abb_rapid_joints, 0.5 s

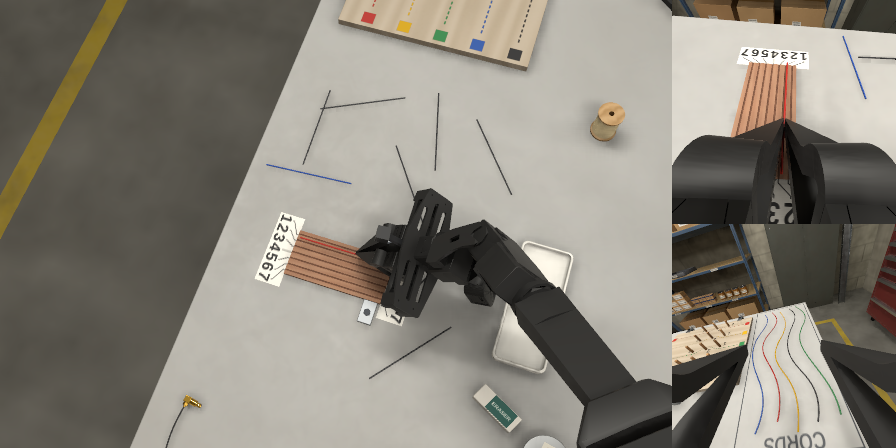R joints -101 -9 135 66 81 64, 197 -733 171, 91 -6 -41, -14 -98 -16, 66. L joints 55 34 90 123 -39 92, 465 75 23, 69 -6 -72, -8 -100 0, 1. Camera 370 389 941, 14 -35 -93, -97 -24 -6
T_ROB_R: MoveAbsJ [-100.9,-8.6,135.2,66.4,81.0,63.8], vmax, fine, tool0;
T_ROB_R: g_MoveTo 66.0;
T_ROB_L: MoveAbsJ [55.4,34.5,90.3,122.8,-39.5,91.7], vmax, fine, tool0;
T_ROB_L: g_MoveTo 0.8;

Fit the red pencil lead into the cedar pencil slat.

T_ROB_L: MoveAbsJ [55.4,34.9,90.3,122.3,-39.2,92.4], vmax, fine, tool0;
T_ROB_L: g_MoveTo 0.0;
